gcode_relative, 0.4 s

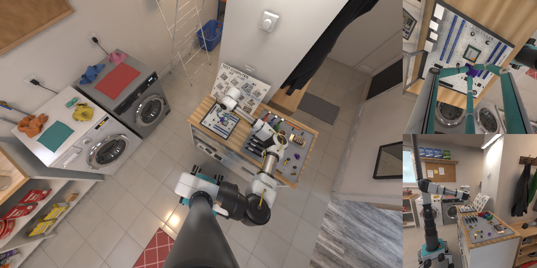R 574 42 93, -2 4 -100, -96 28 3, 17, tips 0 -9 197, 15 8 199, -15 9 199. Base. Camera 38 15 1061, 33 14 -93, 37 -93 0

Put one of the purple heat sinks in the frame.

G91 G1 X0.3 Y47.8 Z-27.2 A0.3 B0.1 C1.6 S1.9
M100 (index) -1.0 0.9 -0.5
